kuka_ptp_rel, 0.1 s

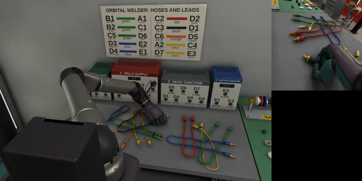R joints -36 83 -58 79 24 55 134, 576 -130 -5, 29 -28 -91, -70 -71 0, 0, tips 18 35 105, 19 56 107, 7 43 72, -10 40 64, -21 39 57. Torso joints 692. Base. Camera -348 -221 761, 83 20 -53, 21 -98 -5

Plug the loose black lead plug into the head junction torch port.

PTP_REL {A1 -0.09, A2 -0.34, A3 -0.15, A4 0.18, A5 -0.12, A6 0.14, A7 -0.16}
SET_middle({middle_x 0.1, middle_y 0.1, middle_z -1.8})
SET_ring({ring_x 0.0, ring_y -0.1, ring_z -1.9})
SET_little({little_x 0.8, little_y 0.1, little_z -1.3})
